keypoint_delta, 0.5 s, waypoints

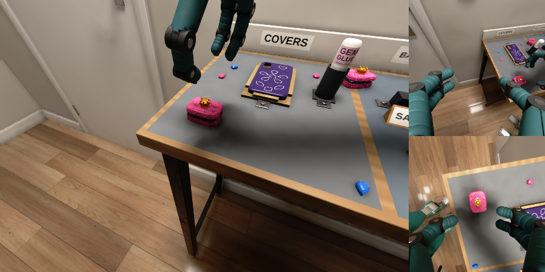R 7 93 229, -8 99 12, 52 -6 85, 59, tips 0 -38 137, 12 38 139, -12 37 138. L -235 -55 307, 51 64 58, 75 -1 -66, 75, tips 0 46 146, 12 -45 147, -12 -45 147. Base. Head -6 45. Camera 194, 0 70 71, 100 0 0

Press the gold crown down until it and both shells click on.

R521477468464494548471475552t500499500i500500500m500501501 L500500500504500497497500503t500500500i500500500m500500500 B500500500 E501500
